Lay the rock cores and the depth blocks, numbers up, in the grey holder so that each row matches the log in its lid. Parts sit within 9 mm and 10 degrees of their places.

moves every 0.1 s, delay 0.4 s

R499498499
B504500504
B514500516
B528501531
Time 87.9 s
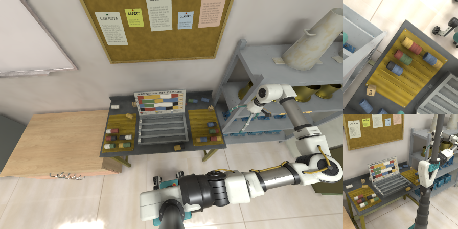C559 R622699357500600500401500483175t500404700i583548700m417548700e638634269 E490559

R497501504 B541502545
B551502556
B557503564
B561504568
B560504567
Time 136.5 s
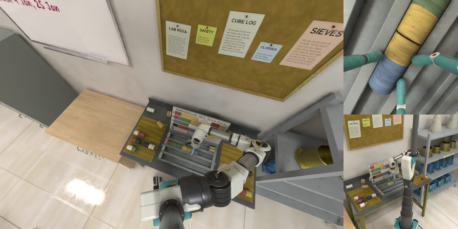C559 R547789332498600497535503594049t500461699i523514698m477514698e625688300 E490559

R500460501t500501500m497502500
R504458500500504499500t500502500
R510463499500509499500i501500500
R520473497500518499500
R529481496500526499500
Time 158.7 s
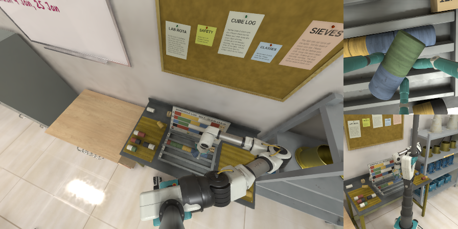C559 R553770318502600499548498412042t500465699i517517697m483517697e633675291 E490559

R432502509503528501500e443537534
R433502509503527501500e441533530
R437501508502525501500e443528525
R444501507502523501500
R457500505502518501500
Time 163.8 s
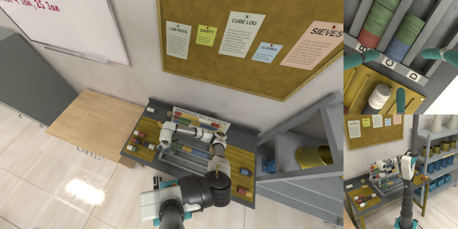C559 R485769330497600503467502406075t500456700i538522700m461522699e574712327 E490559

R435504516501498504500
R435505516501497504500
R436506517502497505500
R436508516502497505500
R437510516502498505500
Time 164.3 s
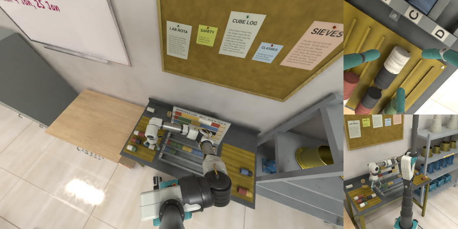C559 R457771338492600503470500405075t500456700i538522700m461522699e551713331 E490559

R441511515501498504500
R447511513501498503500
R459509510501498503500
R472506507
R485503503
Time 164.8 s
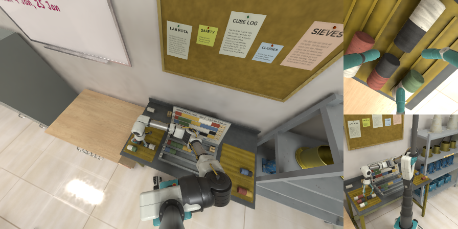C559 R432774345487599504474500404075t500456700i538522700m461522699e533711331 E490559

hold
hold
R499499499
hold
hold
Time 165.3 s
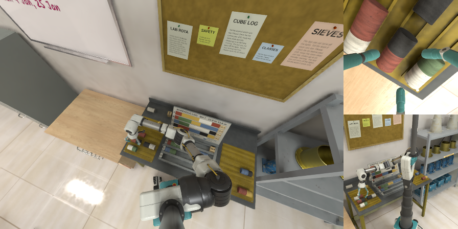C559 R419777349484599504476500403075t500456700i538522700m461522699e519708329 E490559

R499501500500503500500
R499505500501506500500
R498513501501508501500
R497520502501508501500
R496525502500506500500
R495526501
R495524500
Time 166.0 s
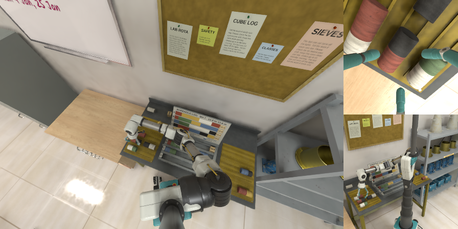C559 R418779349484599505472500404075t500456700i538522700m461522699e518708328 E490559

R496520500
R497514500
R498510500
hold
hold
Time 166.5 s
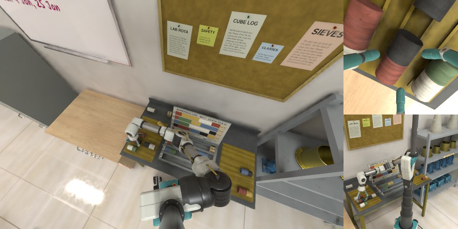C559 R417790350484599506466500406075t500456700i538522700m461522699e515712325 E490559

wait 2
Rt500506500i495497500m505497500
Rt500511500i490495500m510495500
Rt500512500i489494500m511494500
Rt500505500i490495500m510494500
Rt500504499i495496498m504496499
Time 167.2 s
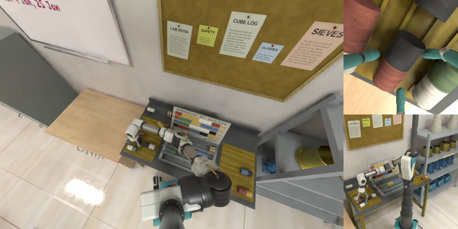C559 R416793351484598506466500406075t500456700i538522700m461522699e514712324 E490559

Rt500511497i489492496m510492497
Rt500520495i483487494m517488494
Rt500519495i484487494m516488494
R500494498t500523495i484484495m515485495
R501487498t500521495i488484495m510484496
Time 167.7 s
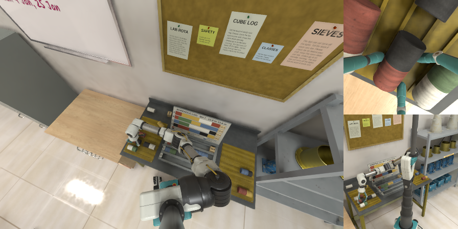C559 R416793351484598506466500406054t500464700i527517700m472517700e515712324 E490559

R503475498
R506462497i489483495m509483496
R509455495501497500500
R513456493501492499500i490482495m508483496
R518464491502484497500
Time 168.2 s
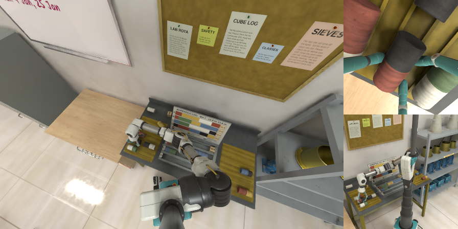C559 R417791350484598506465500406046t500466699i522516698m479516698e516712325 E490559

R523475489502475495500i492483496
R526483488503468494500i492483496m507483497
R528489486503464494500
R529492486502462494500i493482496m506483497
R530494486502462495500
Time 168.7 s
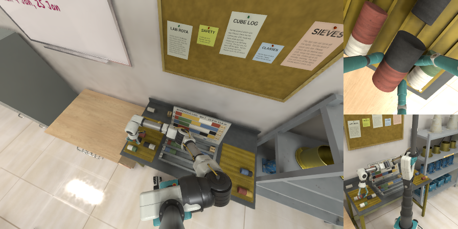C559 R422775348484599506477502403046t500465699i522515698m478515698e523707331 E490559

R529495486501461495500
R529496486501461495500i494483496m505483496e521494507
R529496486501461495500
R529496485501461495500
R529496486500461495500
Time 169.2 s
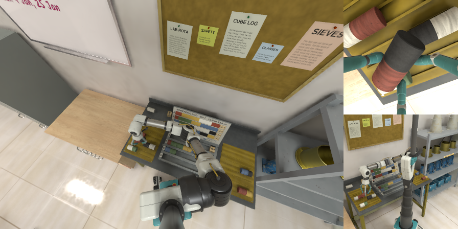C559 R435771343490599503531506405046t500464699i522514698m478514698e532703336 E490559

R529497486500461496500
R529497486499462496500
R529497486499462496500
R529497486498461496500
R528497485497461497500
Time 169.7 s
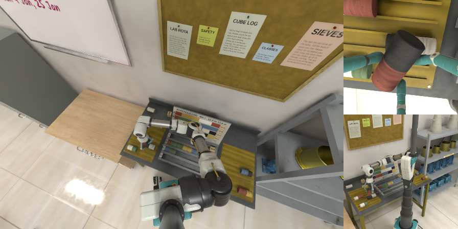C559 R446770337495600500575504434046t500464699i522514698m478514698e539701338 E490559

R529498486497461497500
R528498486497461497500
R529499486497461497500
R528499486496461498500
R529500486495462498500
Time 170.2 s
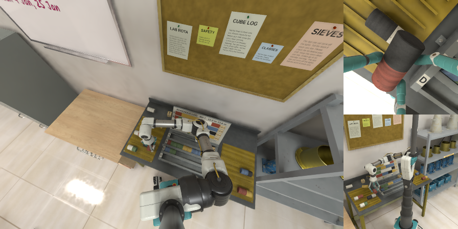C559 R461770331502600497600498491046t500464699i522514698m478514698e549696341 E490559

R529501485495462498500
R529502486495462498500
R528502486494461498500
R527502486494463498500
R526502487494465499500
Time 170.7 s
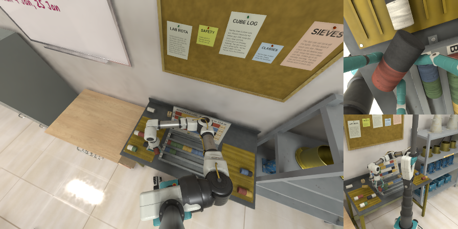C559 R474770325508600494588496548046t500464699i522514698m478514698e557692342 E490559

R522502489494471499500
R516501491495478499500
R509500494497486499500
R504499497
hold
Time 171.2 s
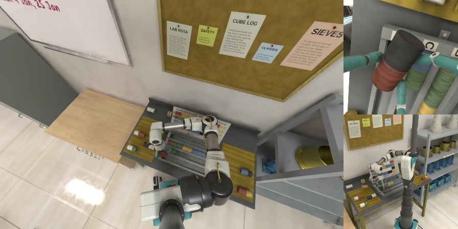C559 R485772320513599492554500584046t500464699i522514698m478514698e562689342 E490559

hold
hold
hold
R499504498499500499500
R500510497499499498500
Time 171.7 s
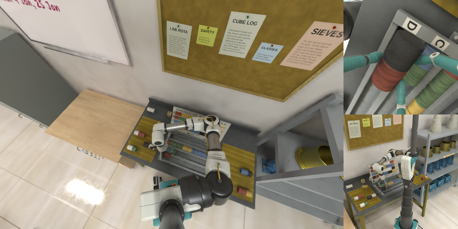C559 R490772318516598491535503594046t500464699i522514698m478514698e564688343 E490559

R502518496
R504523496
R505524496500500499500
R505523496t500524494
R503519497
R501516497
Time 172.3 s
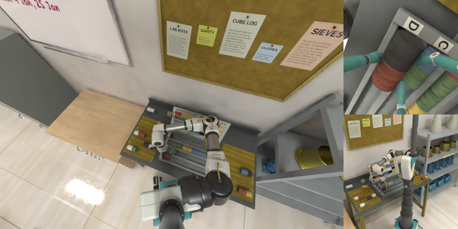C559 R491778317518598490534503594046t500464699i522514698m478514698e563691342 E490559

R500512497
R499507498
R499503499
hold
hold
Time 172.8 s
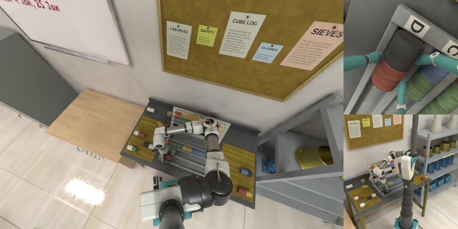C559 R492786316519598490534503594046t500464699i522514698m478514698e564694340 E490559

hold
R499499499t500513498i497492499m503493499
R499499498t500501500i499500500m500500501
Rt500499500i501500500m499500500
R499499498t500499500i502501500m498500500
R499499498t500499499i503501500m498501499
R499498498t500498500i504501500m497502500
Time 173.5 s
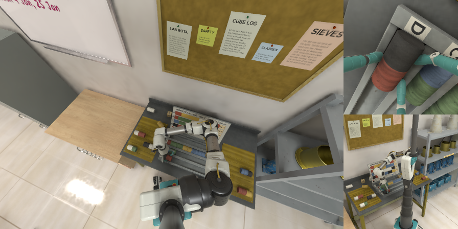C559 R492788316518598490534503594047t500463699i522514698m478514698e563696340 E490559

R498493499t500492500i514506501m489506501
R496484500i518507501m488506501
R494472502t500496500i513506501m490505501
R493463503t500501500i503502500
R496463502500501500500i498499500
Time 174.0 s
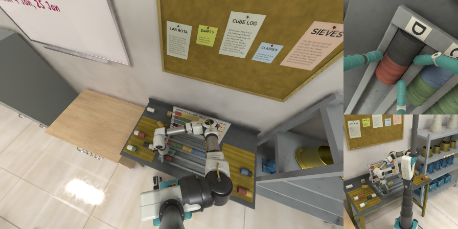C559 R492788316518598490534503594053t500460699i524516698m475516698e563696340 E490559

R503467502500503499500i498499500
R519475500502509499500
R536479499503515498500
R551483498505520497500
R561487497505523497500
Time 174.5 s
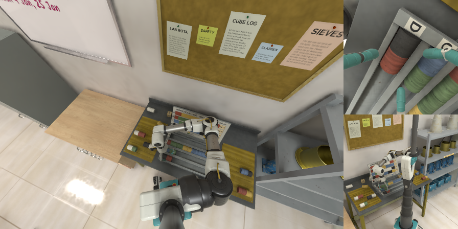C559 R490777317518598490534503594076t500455699i539523699m462522700e563691342 E490559

R566490496506524496500
R568492496506525496500
R568493496506525496500
R567494496506524496500
R567494496505524497500
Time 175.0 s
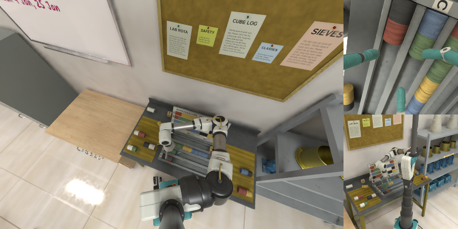C559 R506768317518598491554498584076t500455699i538522699m462522700e579685340 E490559

R567494496505523497500
R567494498505523497500
R567494498506522498500
R567493499506522498500
R568493499505521498500
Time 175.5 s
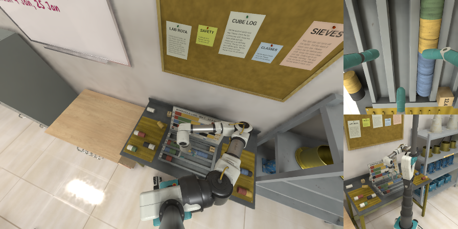C559 R535766316520598492580488558076t500455699i538522699m462522700e608678325 E490559

R568493500505520499500
R568493501504519499500
R568493502504518500500
R568493503504518500500
R568493505504518501500
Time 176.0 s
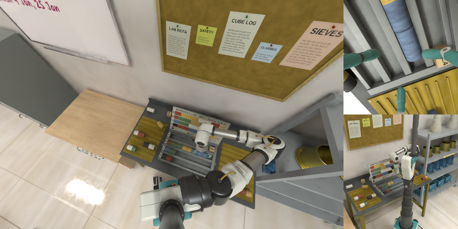C559 R564764316520598494595483527076t500455699i538522699m462522700e632668297 E490559

R567493507504518501500e507482443
R567494512503519502500
R565497518503521502500
R563500525502524501500
R560502532501526501500
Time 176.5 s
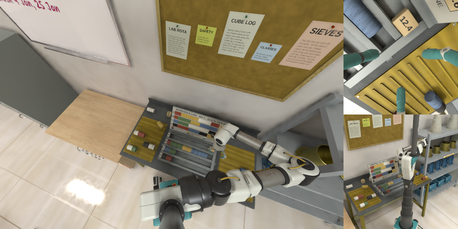C559 R594761318517598494598483499076t500455699i538522699m462522700e642655268 E490559

R554505540500529501500
R549508547499530500500
R541511553498532500500
R534513557497533499500
R523515560496534498500
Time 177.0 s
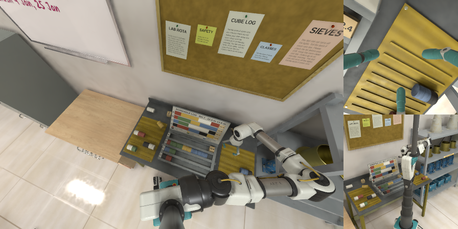C559 R622760327512599492593486467076t500455699i538522699m462522700e642652257 E490559

R511517561495535497500e476526574
R492520556495533497500
R474520550495530497500
R457519538496525497500
R446518527496520497500
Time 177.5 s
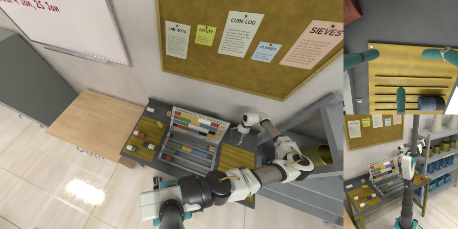C559 R639766349505598483567484428076t500455699i538522699m462522700e639660278 E490559

R442515517497514498500
R445513510498510499500
R456508504498506500500
R468505501499504500500
R482502500
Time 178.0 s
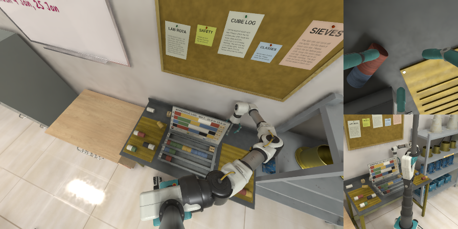C559 R627775368499597474531476408076t500455699i538522699m462522700e626670303 E490559

hold
hold
hold
R501504496500501500500
R502511494500503500500
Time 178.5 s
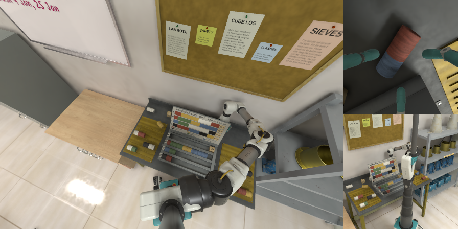C559 R610779371497596471521473406076t500455699i538522699m462522700e622673310 E490559

R501521491
R500527490500502500500
R498527489
R498524491
R498518493
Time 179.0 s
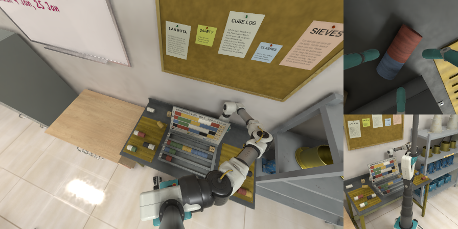C559 R611782371497596471519472406076t500455699i538522699m462522700e622674310 E490559

R499512495
R499506496
hold
hold
hold
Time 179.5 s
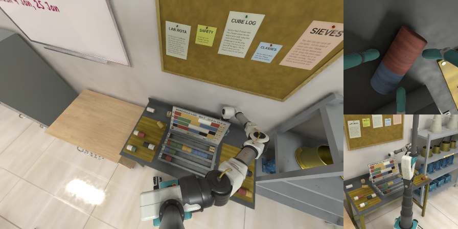C559 R610793367496596471518472406076t500455699i538522699m462522700e621679310 E490559

hold
hold
hold
R499497499
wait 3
Rt500503500i498499500m502498500
Rt500508500i493496500m507495500
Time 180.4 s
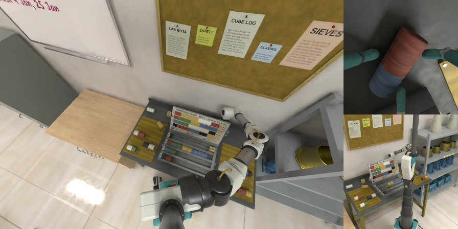C559 R610794367496596471518472406076t500455699i538522699m462522700e621679310 E490559

Rt500512500i490494500m510494500
Rt500512500i490494500m511494500
Rt500501500i499499500m502499500
Rt500506498i493494498m507494497
Rt500514496i484489495m515489495
Rt500518496i480486494m519486494
R498497499t500519495i485488495m514487495
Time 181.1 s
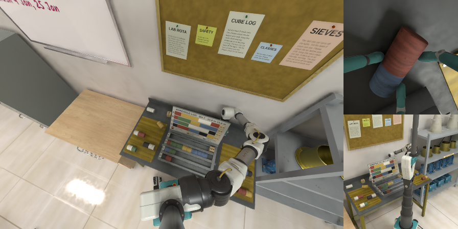C559 R610794367496596471518472406056t500465700i530519700m472518700e621679310 E490559

R499491501t500523495i490486497m512485496
R499483503t500521496i492486497m510485496
R500469507i492485497m509484496
R501459509i485488495m515487495e503484501
R506455510501499500500e504483501
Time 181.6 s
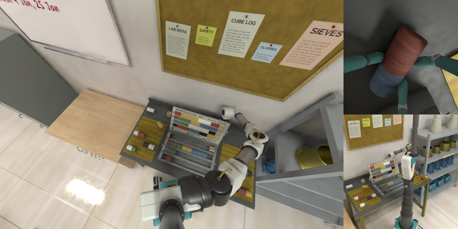C559 R610794367496596471518472406046t500465699i521516697m479516698e621679310 E490559

R514458506500498501500e504485499
R530465499501495503500i493488496m510485495e508488494
R544472492501492505500
R554478482502488506500
R554481474504484506500
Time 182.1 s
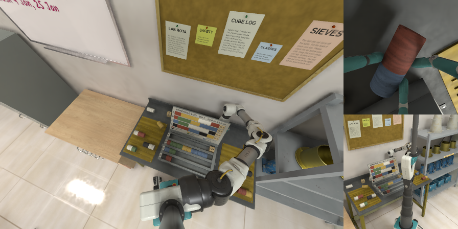C559 R612780371496596472519473406040t500464699i515515697m484516698e623673309 E490559

R542482460506478506500i494487496m508484495
R527481448507473505500
R509480438508470504500
R494480434509468503500t500522495i494487497m506484496
R478481435508466502500
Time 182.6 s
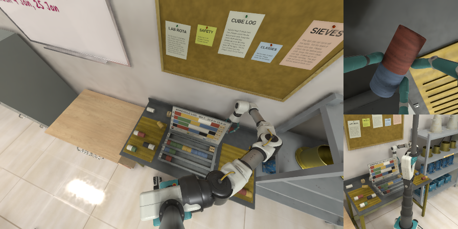C559 R629771367493596473533476408040t500464699i516515697m484516697e628669301 E490559

R466483439507465502500m506483496
R455487446505464502500
R447491453503464502500
R440495462501464502500i495487497m505482496e502495480
R436497469500466501500
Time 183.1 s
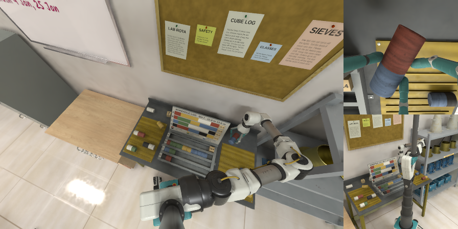C559 R632764341499599484574490434040t500464699i516514697m484515697e640656267 E490559

R434499476499467501500
R432500480498469502500i497487497
R431502484498470502500
R431503486498471502500
R431504487498471502500
